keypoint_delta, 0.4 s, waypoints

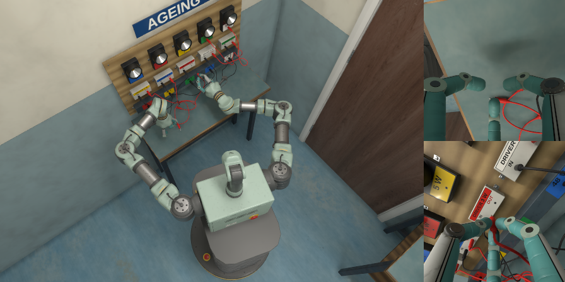R -104 1281 1041, -60 0 80, -1 100 0, 8, tips 0 -13 146, 9 5 146, -11 5 146. L -302 1440 804, 0 100 0, -85 0 52, 29, tips 0 22 133, 20 -11 132, -20 -12 133. Base. Camera 2298, -3 89 45, 100 3 0

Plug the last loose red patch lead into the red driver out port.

R478499537503508502503493502t500508496i493493495m507495496 L500500500503499498495499502t500501499i499500500m500500500
